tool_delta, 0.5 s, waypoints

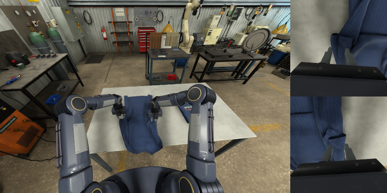R 79 719 474, 0 100 0, 99 0 11, 36. L -212 719 501, 0 100 0, 99 0 10, 38. Base. Camera 1607, 0 68 73, 100 0 0

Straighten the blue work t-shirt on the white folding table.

R497478515500500500500 L508520515500501501497 B500500500
